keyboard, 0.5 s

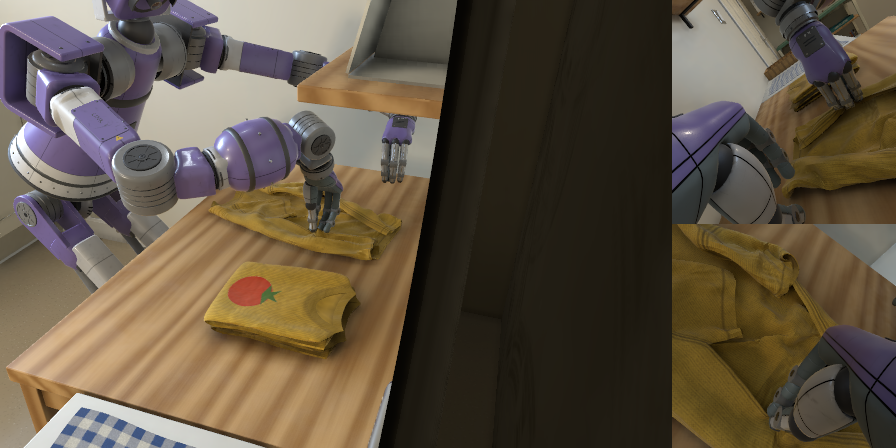R -26 558 990, -10 97 -23, 38 25 89, 0, tips 15 43 124, 21 49 125, 3 50 126, -13 47 122. L 134 510 1139, -6 94 -34, 17 35 92, 25, tips 15 -27 124, 21 -66 125, 4 -66 125, -13 -67 121. Base. Camera 592, 2 49 87, 100 -3 0

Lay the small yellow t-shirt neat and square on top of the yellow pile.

R> d6 r3 w12 i2 l1 L> x1
